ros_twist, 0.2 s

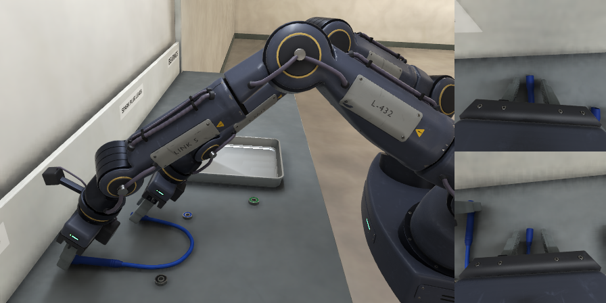R 664 139 876, 58 9 -81, 16 -99 0, 45. L 720 296 878, 50 1 -87, 2 -100 0, 45. Base. Camera 341 737 1358, 19 -87 -45, -97 -24 4

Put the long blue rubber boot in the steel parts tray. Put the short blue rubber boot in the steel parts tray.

right_twist: {linear: {x: 0.028, y: 0.003, z: -0.039}, angular: {x: 0.01, y: -0.01, z: 0.02}}
right_gripper: {position: 0.045}
left_twist: {linear: {x: 0.023, y: 0.000, z: -0.043}, angular: {x: 0.00, y: 0.00, z: 0.00}}
left_gripper: {position: 0.045}
cmd_vel: {linear: {x: 0.000, y: 0.000}, angular: {z: 0.00}}
